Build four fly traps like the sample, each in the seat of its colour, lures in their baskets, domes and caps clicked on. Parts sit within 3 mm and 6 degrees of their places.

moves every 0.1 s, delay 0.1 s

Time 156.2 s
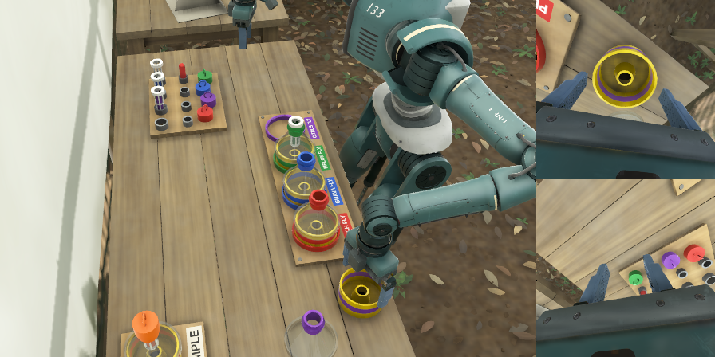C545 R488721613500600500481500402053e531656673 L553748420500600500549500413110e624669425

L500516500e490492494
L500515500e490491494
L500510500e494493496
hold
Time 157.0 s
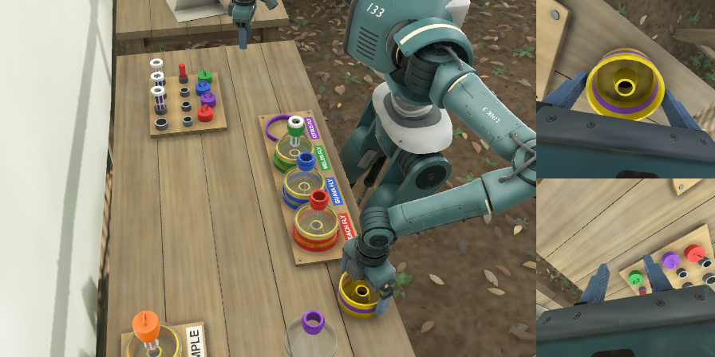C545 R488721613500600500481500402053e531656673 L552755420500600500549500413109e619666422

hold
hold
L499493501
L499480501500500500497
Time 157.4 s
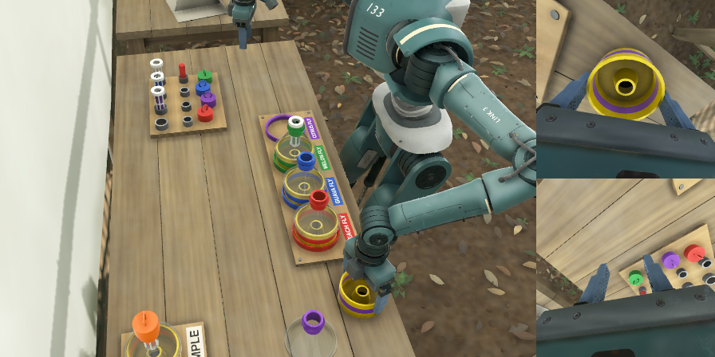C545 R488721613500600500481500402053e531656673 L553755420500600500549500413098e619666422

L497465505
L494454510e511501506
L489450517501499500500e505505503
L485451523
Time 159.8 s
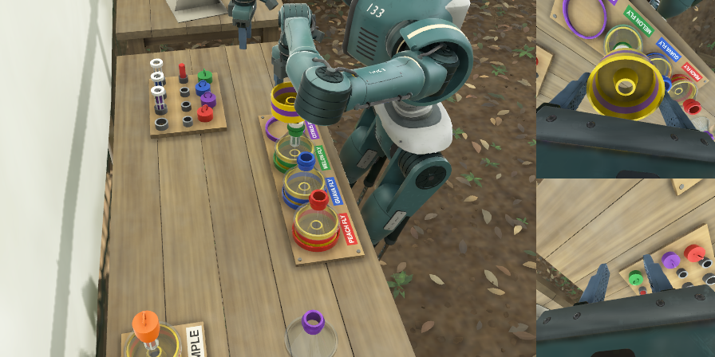C545 R488721613500600500481500402053e531656673 L517706526500600499554499416098e521644452

L495518553501499500500
L496523552501499501500
L498529548500499501500
L499535542500499500500
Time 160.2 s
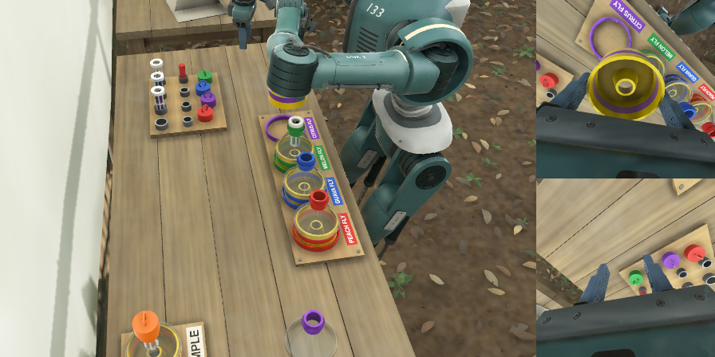C545 R488721613500600500481500402053e531656673 L516713546500600500555499417098e513647469

L499543532501499500500
L498550519501499501500
L498552509
L498548502500499501500
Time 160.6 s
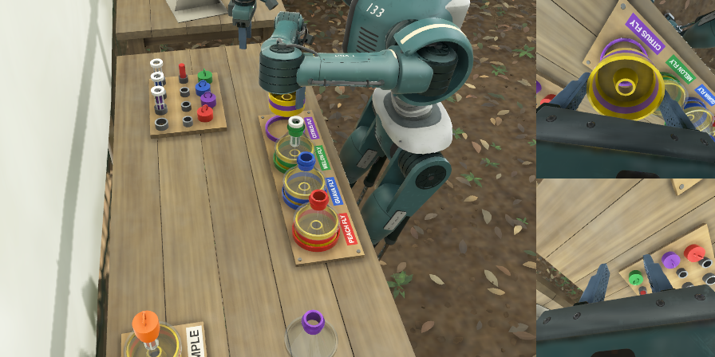C545 R488721613500600500481500402053e531656673 L517732558500600500557499418098e509657485

L499534499
L500516499
hold
hold
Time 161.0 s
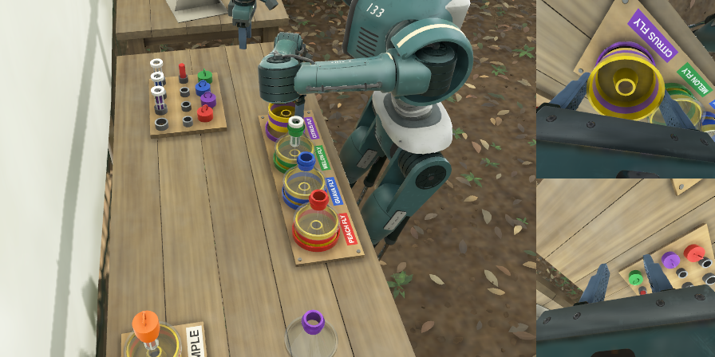C545 R488721613500600500481500402053e531656673 L516744558500600500557500418098e508665488

L499507499
L499514499
L500517499
L500515500
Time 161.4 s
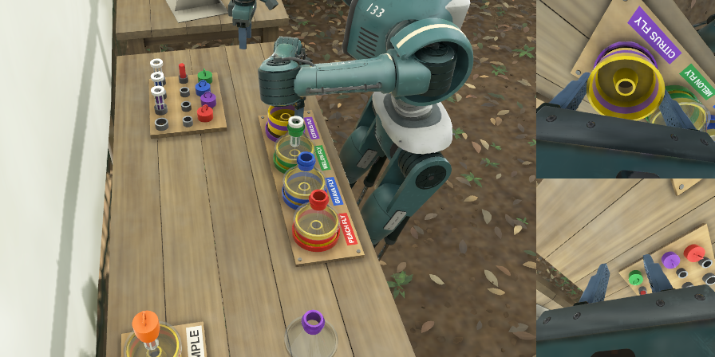C545 R488721613500600500481500402053e531656673 L516748558500600500557500418098e508667488

L500512500
L500509500
L500505500
hold
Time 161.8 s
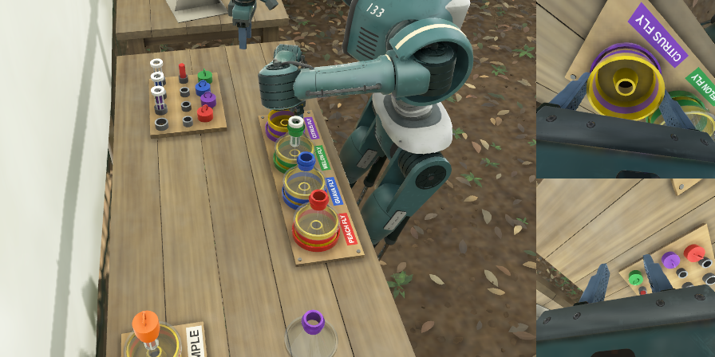C545 R488721613500600500481500402053e531656673 L516752558500600500557500418098e509670488

hold
L500500500500500500511
hold
hold
hold
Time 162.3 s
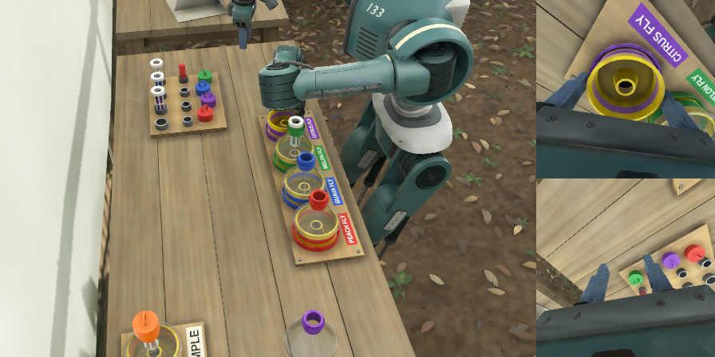C545 R488721613500600500481500402053e531656673 L516752558500600500557500418109e509670489

L500493500
L500479500
L500464500e499477496
Re500496500 L500452500e500469494
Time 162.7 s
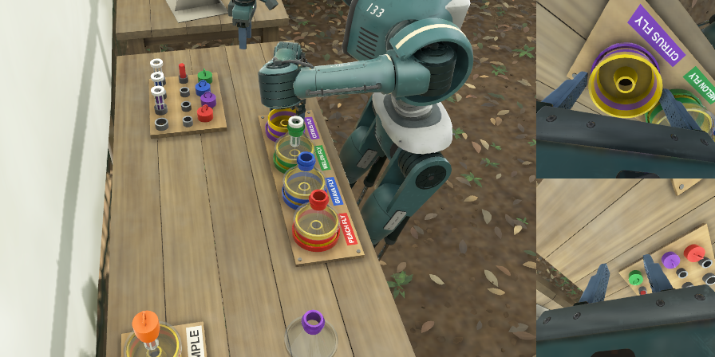C545 R488721613500600500481500402053e531656673 L516749558500600500557500418109e508668488

L500447495
R500500500 L501449486500499499500
L501455474
L503465461
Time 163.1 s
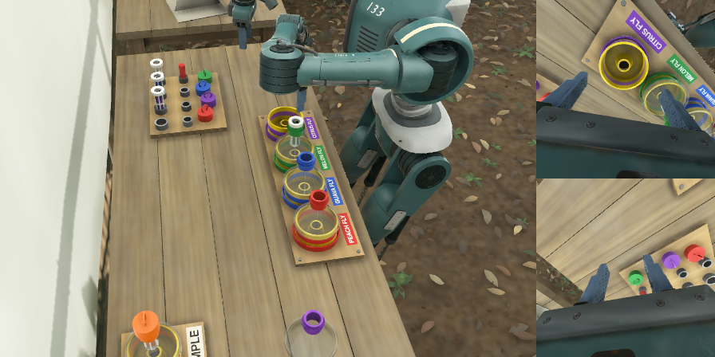C545 R488721613500600500481500402053e531655673 L516727555500600500558500418109e509655483

L503475452
L503483447
L503489445500499500500
L504493444
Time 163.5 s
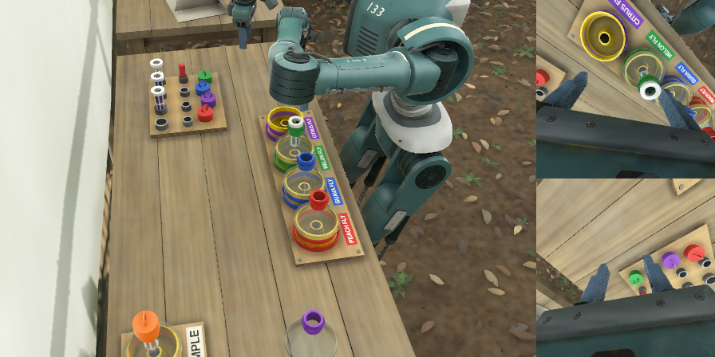C545 R488721613500600500481500402053e531655673 L517716536500600500558500418109e515649462

L504496444e537499449
L503499444e542500451
L503500444
L503502444
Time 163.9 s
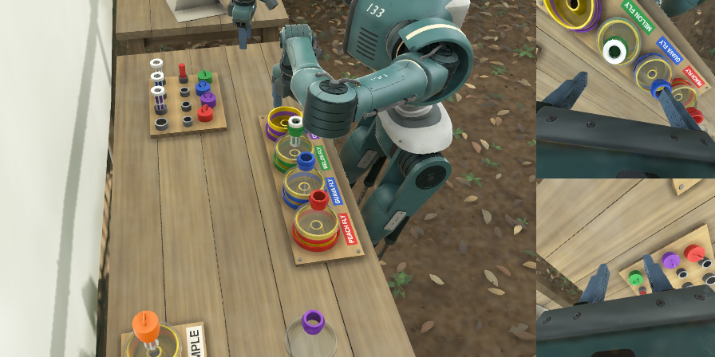C545 R488721613500600500481500402053e531655673 L518714513500600501559501419109e530648439

L504504444499499500500
L504505444
L503505444
L503506444
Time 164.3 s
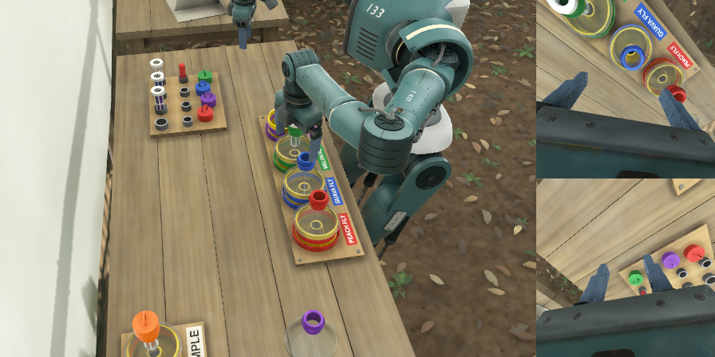C545 R488721613500600500481500402053e531655673 L519715489500600500559500419109e553653422

L504508444
L504508444500499500500
L504509444
L503509445
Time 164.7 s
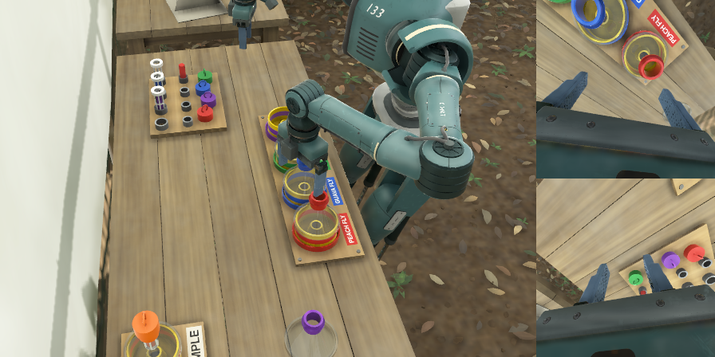C545 R488721613500600500481500402053e531655673 L521718462500600501560501420109e581660414

L503510445
L503510445499499500500
L504511445
L503511445
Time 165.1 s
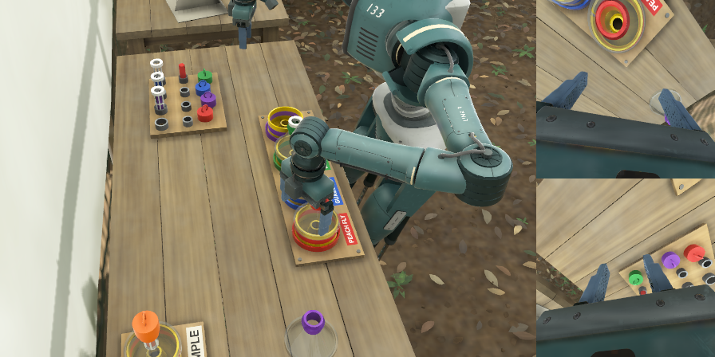C545 R488721613500600500481500402053e531655673 L521722442500600501560501420109e591662414

L503512445
L503513446
L504514446
L503515446499499500500
